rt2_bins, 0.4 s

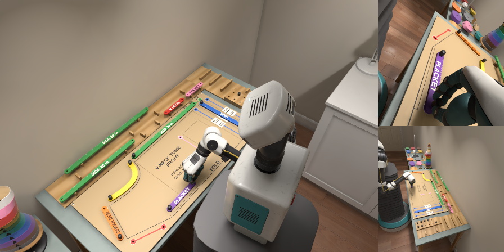R 287 -157 39, 2 4 -100, 35 94 4, 6, tips 15 36 124, 24 58 125, 6 57 124, -10 43 56, -22 42 51. Base. Camera -65 522 1248, 32 -58 -75, -87 -48 0

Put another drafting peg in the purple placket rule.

0 128 128 120 128 128 128 255 128 128 128 128 128 128 128 128 128 128 128 128 128 128 128 128 128 128
